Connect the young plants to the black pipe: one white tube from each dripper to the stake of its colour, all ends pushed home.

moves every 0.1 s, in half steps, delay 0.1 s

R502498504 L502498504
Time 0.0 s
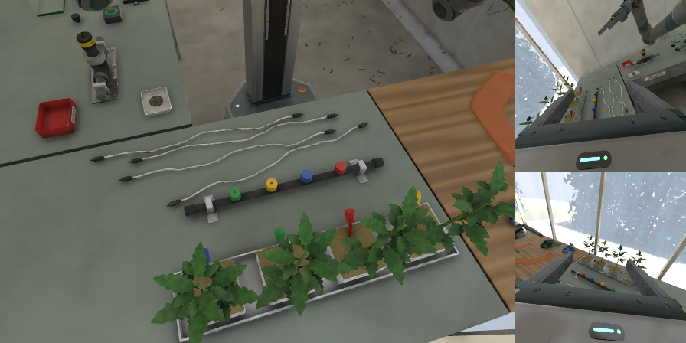C560 R470556390564523427424502434128e383610456 L577582405409519462469531590128e653634483

R501504497496498511500
R502514488491496524491
R503534471489494535500
R503556453490492542491
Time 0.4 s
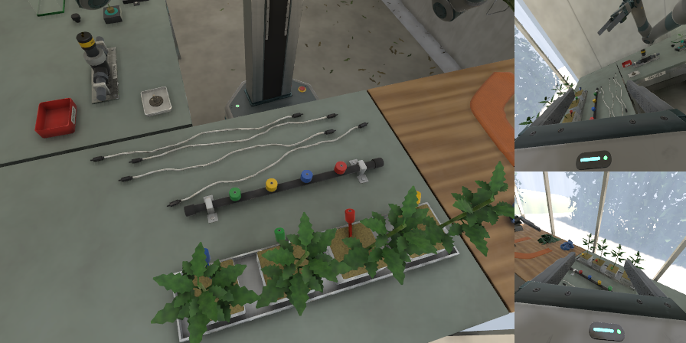C560 R470558388563526427426494433119e382609456 L577582405409519462469531590128e653634483

R502576434496490541500
R501592421501488539491
R498598416509490535500
R498602414512490532491e479430496
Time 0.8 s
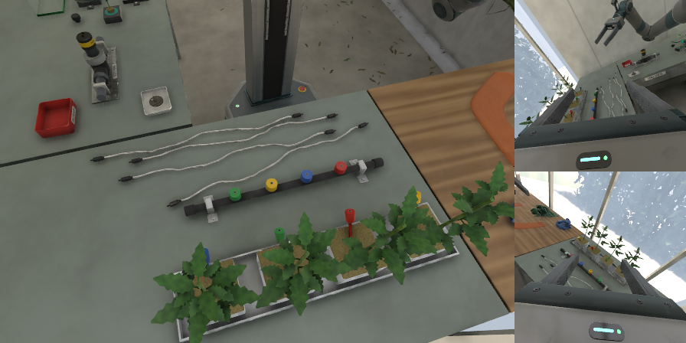C560 R471572375560541431434475429101e380604457 L577582405409519462469531590128e653634483

R494592422511492526500
R494578435509492520500
R494564446507494517500
R495558452506496515491e494426485
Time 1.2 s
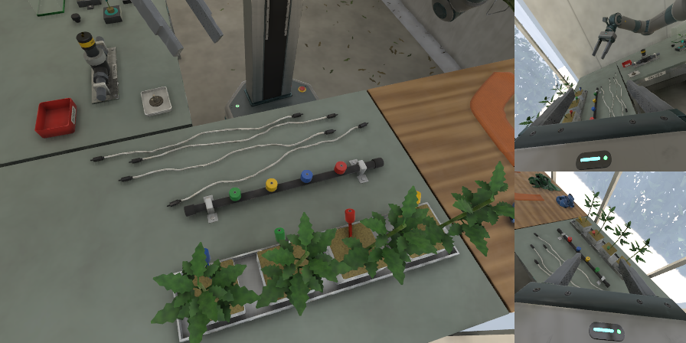C560 R470589361556554437443470423092e378592456 L577582405409519462469531590128e653634483

R492554456508496514500e506464473
R491550458507496512500e523524462
R491548460506496513500
R492554457506496515491
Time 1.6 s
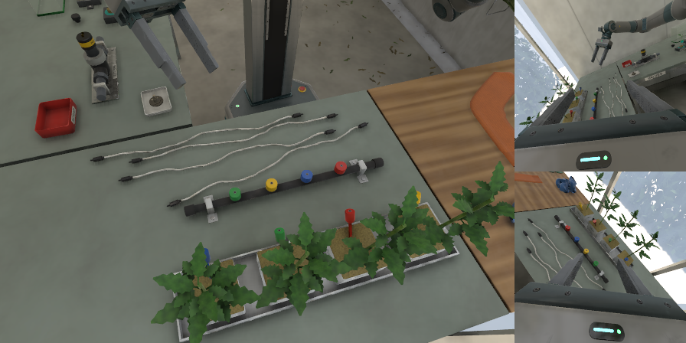C560 R468599352553562442448469420083e378585452 L577582405409519462469531590128e653634483

R490568446509492520500
R486586432513490525491
R482600423513486529500
R477604423512484534491
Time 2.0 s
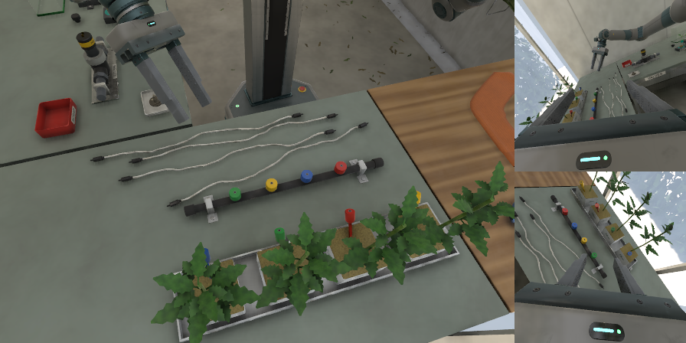C560 R466612342548571449457468416065e386596442 L577582405409519462469531590128e653634483

R470600430512482538500
R467592438513480540491
R465582450513478540500
R465572460510478539491
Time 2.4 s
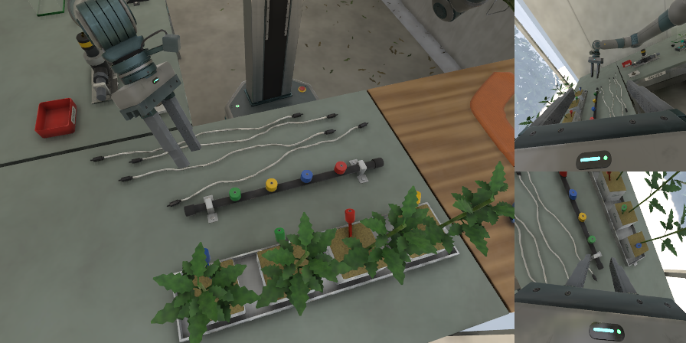C560 R461631328536585461475468409047e399602428 L577582405409519462469531590128e653634483

R466562471510476539500
R464552478508474538491
R468544486510474537500
R470540491510472537500
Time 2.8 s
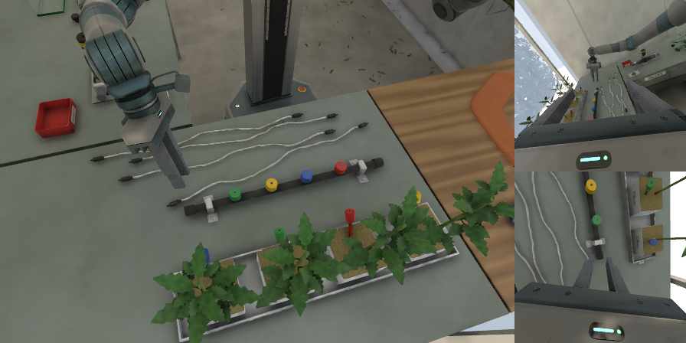C560 R454642323520594471498471404029e409602419 L577582405409519462469531590128e653634483

R474534496511472536500
R476532500511472536500
R479528502512472534500
R480528504514472533497
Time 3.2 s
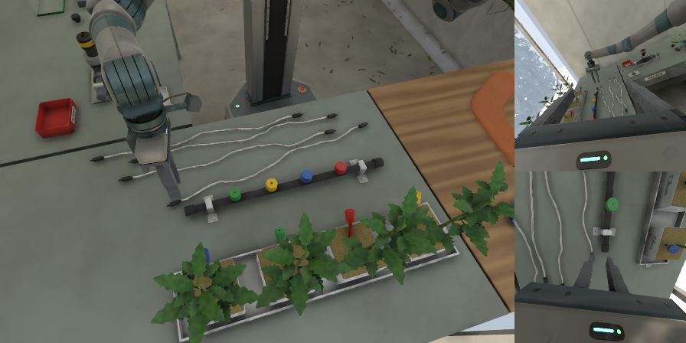C560 R450649322503598480520480404029e416600413 L577582405409519462469531590128e653634483

R483526505517472534500
R487526506516474532500
R492532506513480525500
R492532508507488517500
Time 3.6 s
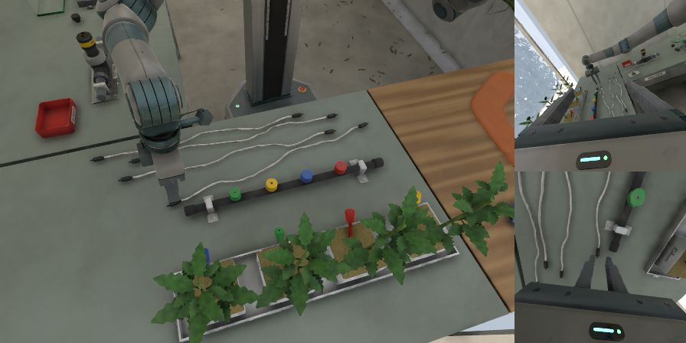C560 R447655322486598489539496408026e423598408 L577582405409519462469531590128e653634483

R496524506503494507500
hold
R499500503
hold
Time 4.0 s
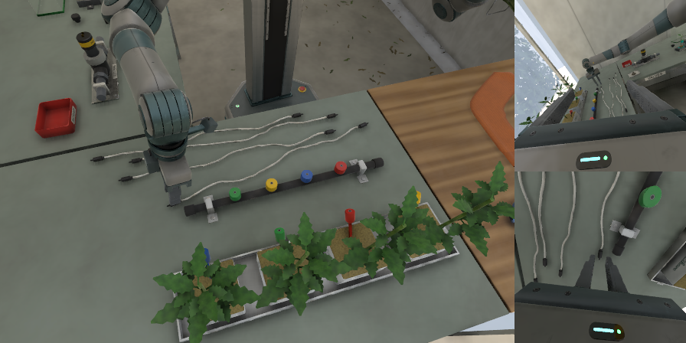C560 R446659322481598491543500410026e426599407 L577582405409519462469531590128e653634483

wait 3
R502494504
R502494506
hold
hold
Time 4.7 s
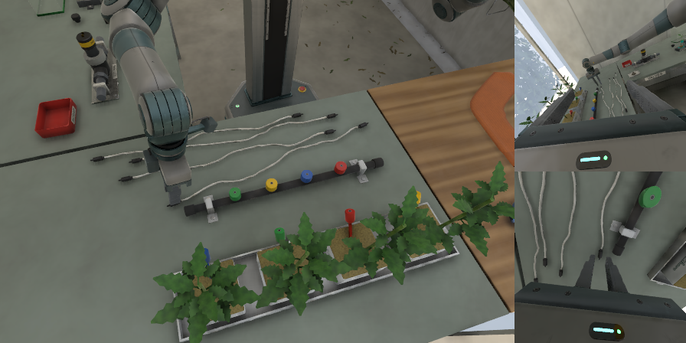C560 R446659323482598491543500410026e426599407 L577582405409519462469531590128e653634483

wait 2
Re504490494
Re498476494
Re496464491
Re495462493
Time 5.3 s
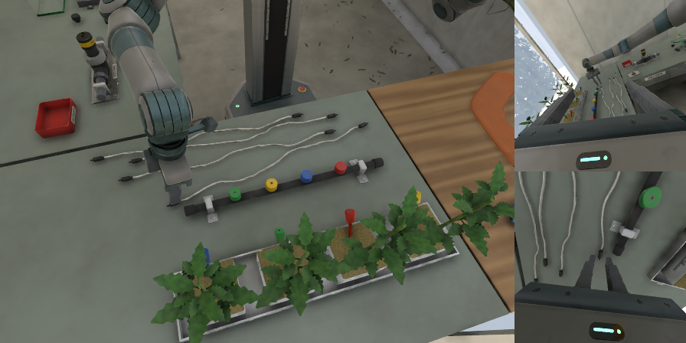C560 R446659323481598491543500409026e425598407 L577582405409519462469531590128e653634483

Re498458490
Re499460492
Re502464490
Re501462493
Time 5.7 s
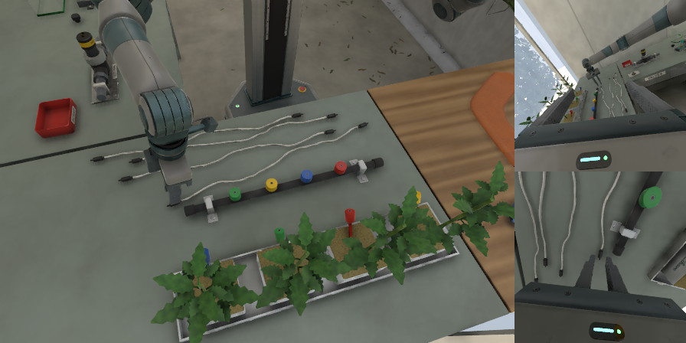C560 R446659323481598491543500410026e423590407 L577582405409519462469531590128e653634483

Re503460492
Re505460491
Re509462490
Re509464492
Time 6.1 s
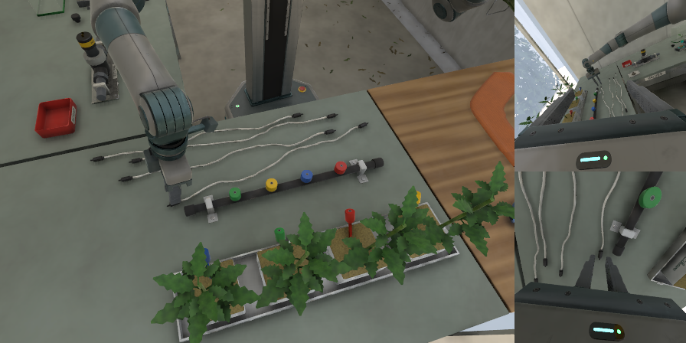C560 R446659323481598491543500410026e422583406 L577582405409519462469531590128e653634483

Re511464491
Re512464493
hold
hold
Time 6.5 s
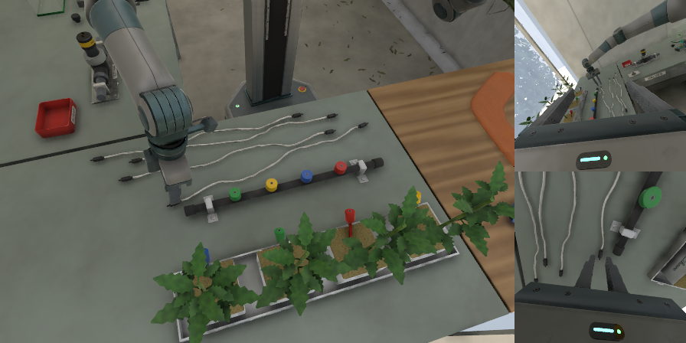C560 R446659323481598491543500410026e423576405 L577582405409519462469531590128e653634483

hold
hold
R498522501500502500500
R496546500
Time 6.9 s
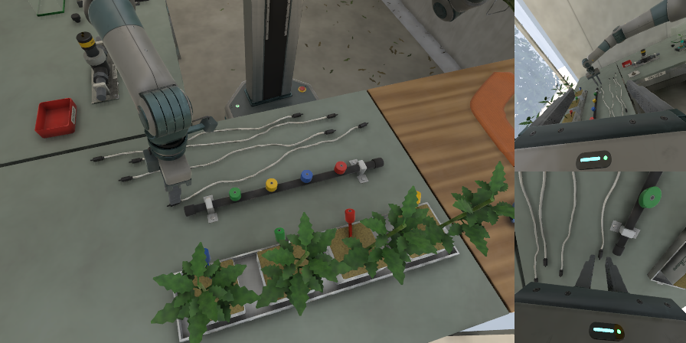C560 R446659323482598491543500410026e423574405 L577582405409519462469531590128e653634483

R496554502500502500500
R498544501500502500497
R501530502
R502520504
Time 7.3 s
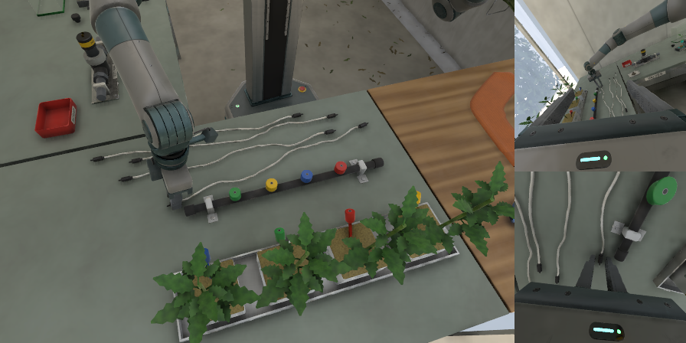C560 R445667322482598492541500409023e425579404 L577582405409519462469531590128e653634483

R502510504
hold
hold
R502504504500500500477
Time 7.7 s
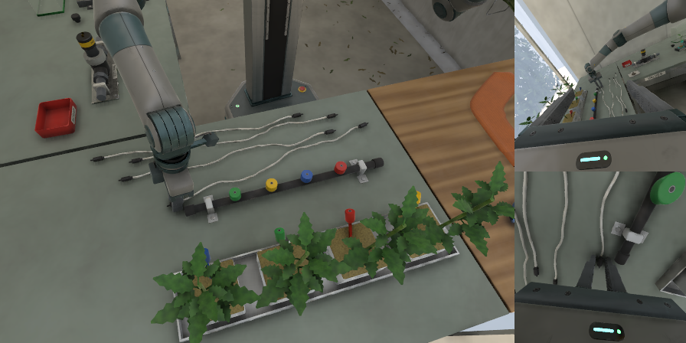C560 R445670322481598492541500409023e425580404 L577582405409519462469531590128e653634483

hold
hold
hold
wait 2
R504478505498500494500
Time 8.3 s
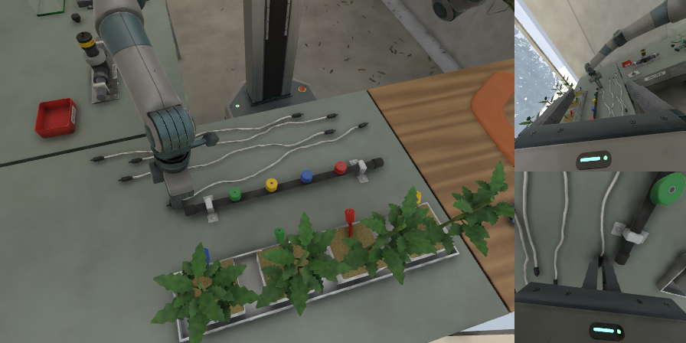C560 R445670322481598492541500409010e426580404 L577582405409519462469531590128e653634483

R505454507497502488500
R507434506494504476500
R508436508493506464500
R511442504491508458500
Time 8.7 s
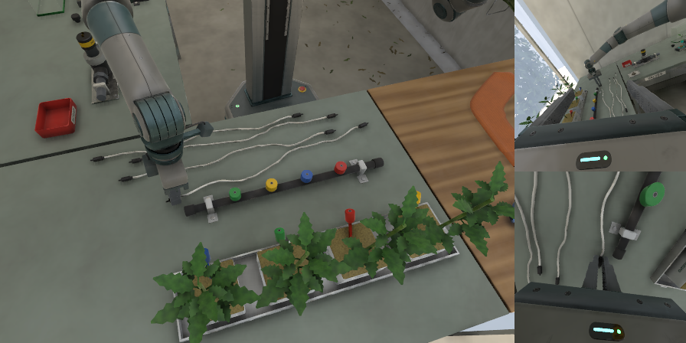C560 R446663323490599489539494408010e421577406 L577582405409519462469531590128e653634483

R512446502490508456500
R517448504490508456500
R519450505490508456500
R522450506492508456500
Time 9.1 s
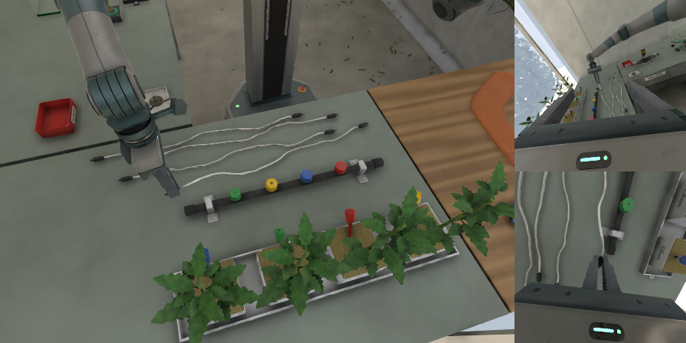C560 R448653323516597483531479407010e410576413 L577582405409519462469531590128e653634483

R524452505492508456500
R527452506492508456500e465504530
R529454507492508456500
R534456507494508455500
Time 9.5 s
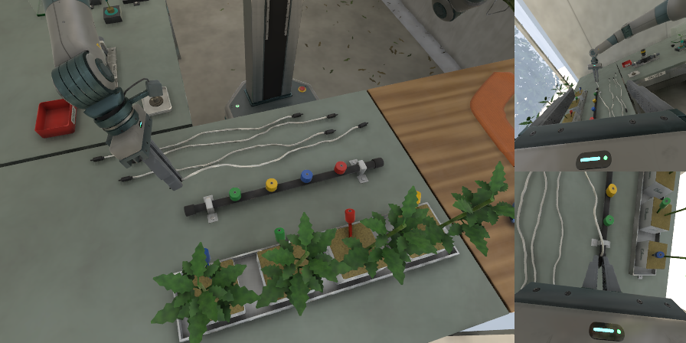C560 R452645324541588477519467407010e401577420 L577582405409519462469531590128e653634483

R534460507496508456500
R536464508496510456500
R541468509496510456500
R543472508498512455500
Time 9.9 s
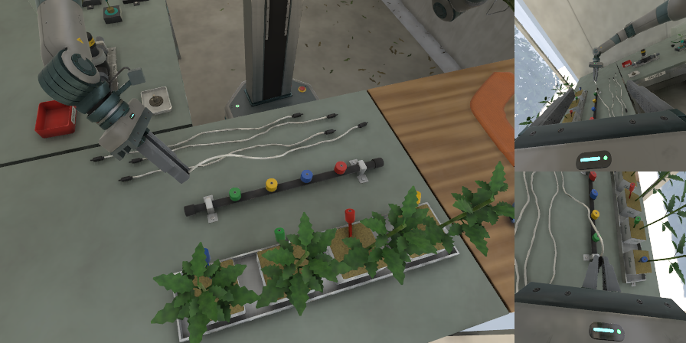C560 R459639324561574472503461408010e396579425 L577582405409519462469531590128e653634483

R544476507501512456500
R546482506501514458500
R546488506503514457500
R546494506506516458500
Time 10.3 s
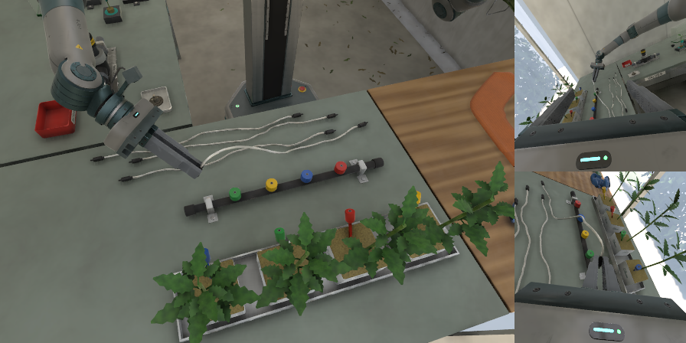C560 R467635325576555466486463408010e393583429 L577582405409519462469531590128e653634483

R545498504508516457500
R545504502509518461500
R541512500512520462500
R539518499515522463500
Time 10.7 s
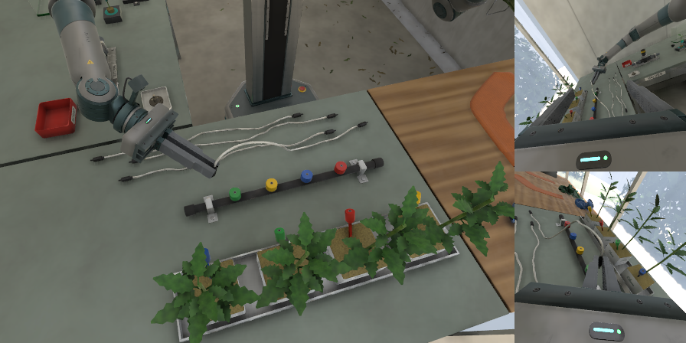C560 R474636325584537460468474409010e392590431 L577582405409519462469531590128e653634483

R534524498517522464500
R529528496519522468500
R526532495520520472500e515544500
R524538494514514481500e520536491
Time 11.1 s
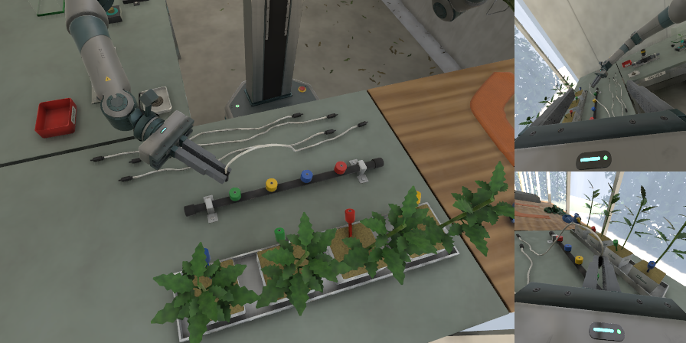C560 R480640324584523452452493413010e394598433 L577582405409519462469531590128e653634483

R522540495e523534488
R514530498501502497500
hold
hold
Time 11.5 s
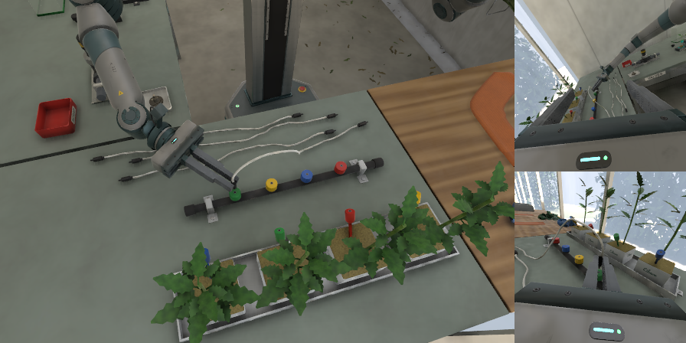C560 R484647323584520449448500415010e396604432 L577582405409519462469531590128e653634483

hold
R501502502
R500508500
R500512500
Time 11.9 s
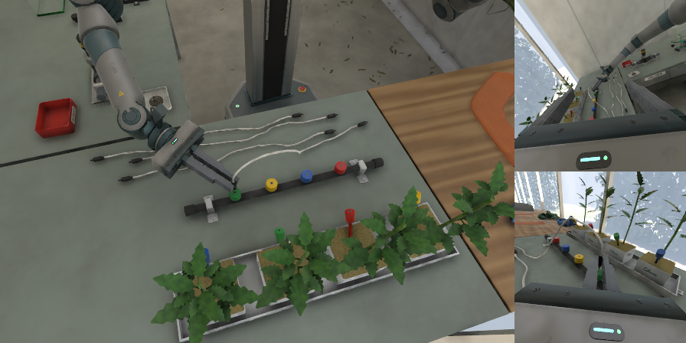C560 R483648323584520449448500415010e397604432 L577582405409519462469531590128e653634483

R501510502
R502512504
R502514504501500502500
R499518503503500503500
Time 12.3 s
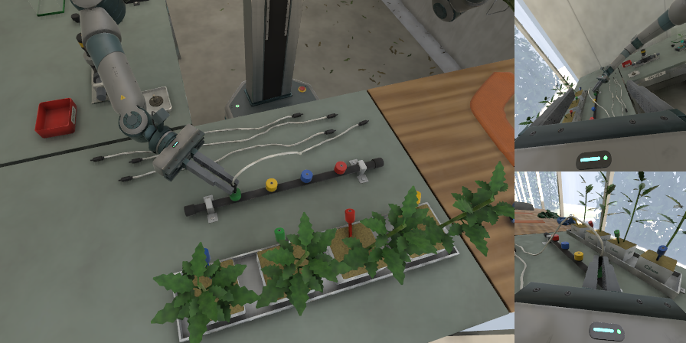C560 R483650323584520449448500415010e398606432 L577582405409519462469531590128e653634483

R500520504
R498520505
R498520505502500506500
hold
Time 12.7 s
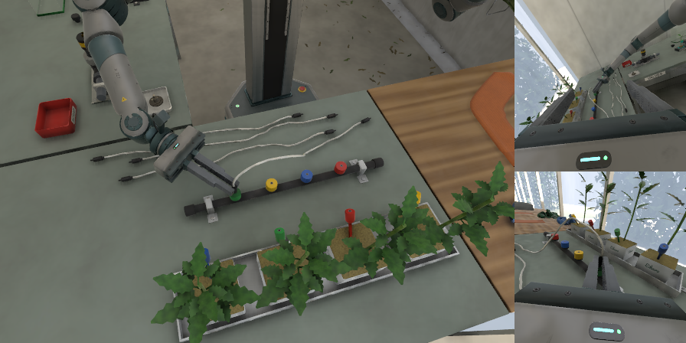C560 R483651323584520449448500415010e399607431 L577582405409519462469531590128e653634483

hold
hold
hold
hold
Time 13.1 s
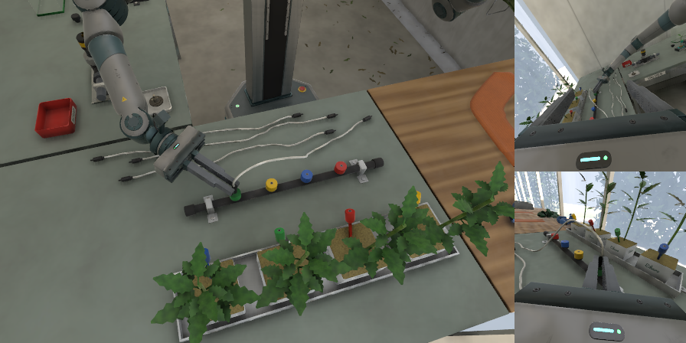C560 R483651323584520449448500415010e399607431 L577582405409519462469531590128e653634483

hold
hold
hold
R498526505504494505500
R498536505505484507500
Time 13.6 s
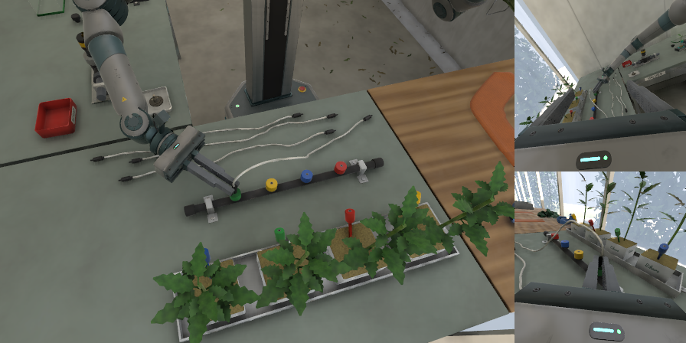C560 R483651323584520449448500415010e399607431 L577582405409519462469531590128e653634483

R500540504505474507500
R500540504506468508500
R499536503504464509500
R499536503504464509500
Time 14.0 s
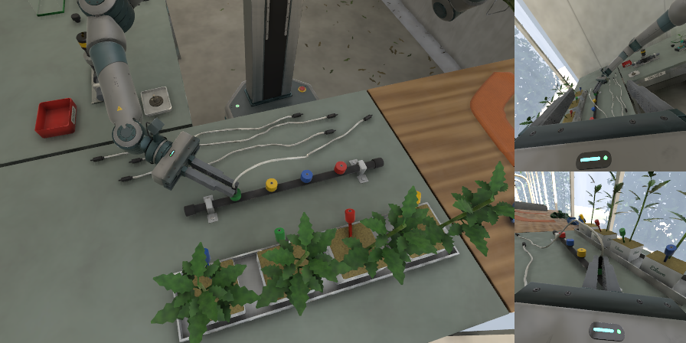C560 R483653323590520461460500408010e405608426 L577582405409519462469531590128e653634483

R500536504504474509500
hold
hold
hold
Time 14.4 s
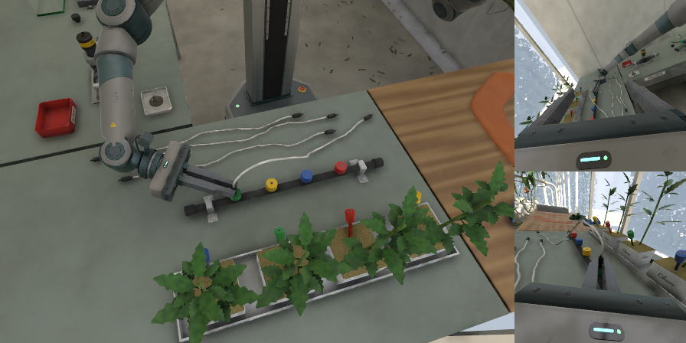C560 R483653323595519477476500403010e416610418 L577582405409519462469531590128e653634483

hold
R499524503501500508500
R499512503502500504500
R499502503501500502500
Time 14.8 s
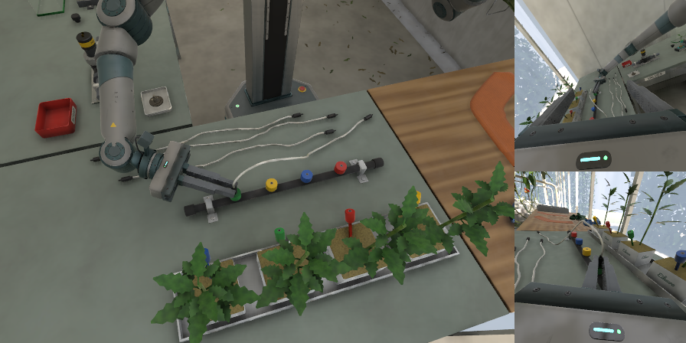C560 R483653323595519477476500403010e416610417 L577582405409519462469531590128e653634483

R500492504499500498500
R502490504
hold
hold
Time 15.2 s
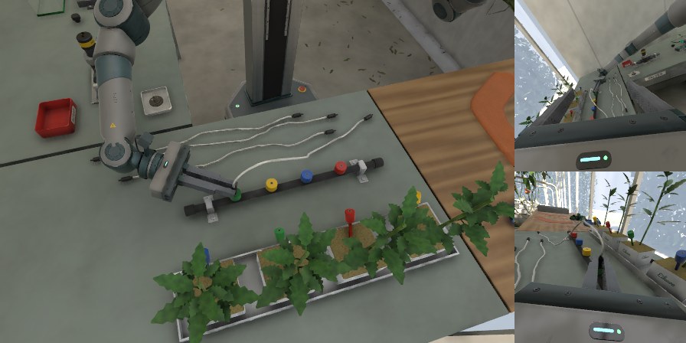C560 R483653323595519477477500403010e414609418 L577582404409519462469531590128e653634483

hold
hold
R502494504499500498517
R498494505
R486486517500500500500
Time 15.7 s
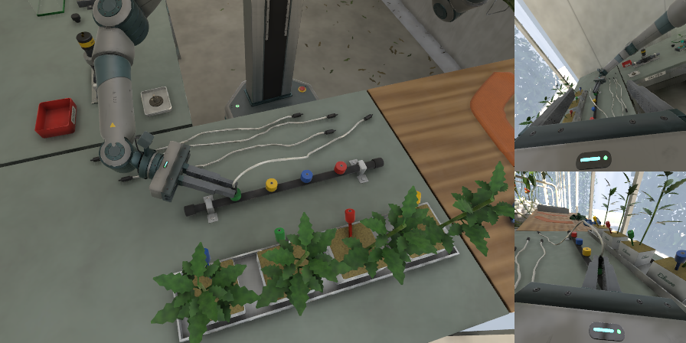C560 R483652323595519477477500403022e414609418 L577582405409519462469531590128e653634483

R474472531502502499500
R471456549511508495500
R481450567520516487500e406460569
R496452582530520483500
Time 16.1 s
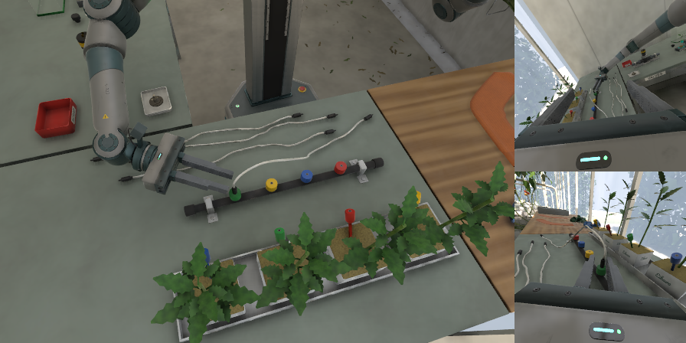C560 R480648327595518476475503403027e406606423 L577582405409519462469531590128e653634483

R510454589535522480500
R521458589538520481500
R528464586539518483500
R535468585539516485500
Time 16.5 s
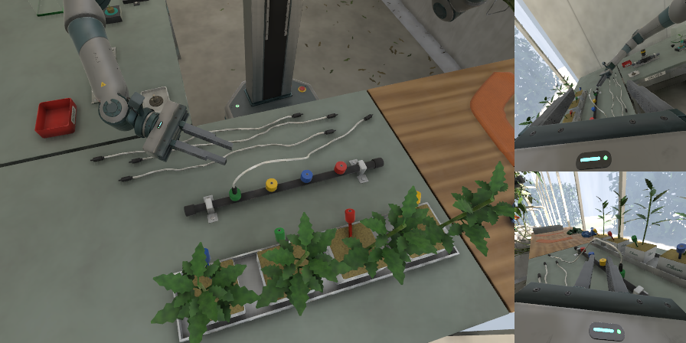C560 R480640341593514466463525410027e389597438 L577582405409519462469531590128e653634483

R540470583541516484500
R547472582542514486500
R550476581543512488500
R556478578543512488500
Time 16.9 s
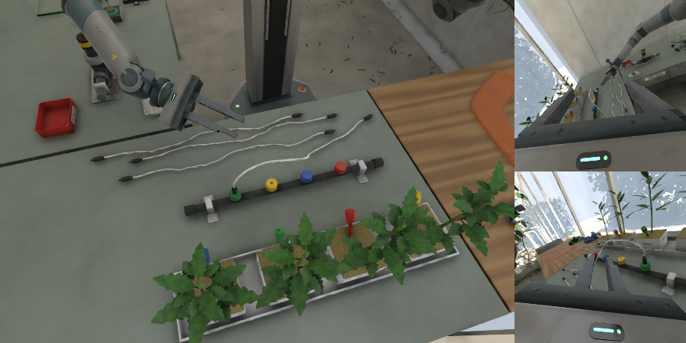C560 R487635356590515460458550425027e381590447 L577582405409519462469531590128e653634483

R559482575543512488500
R565484574544510490500
R568486571543508492500
R573488569543506492500
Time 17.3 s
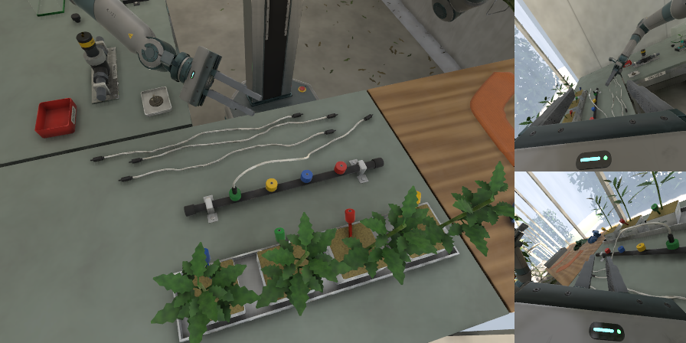C560 R497632369588520458457571445027e379586450 L577582405409519462469531590128e653634483

R577492567544506492500
R582496563544506492500
R584500557545506494500e529522457
R588504553546504495500e538528447
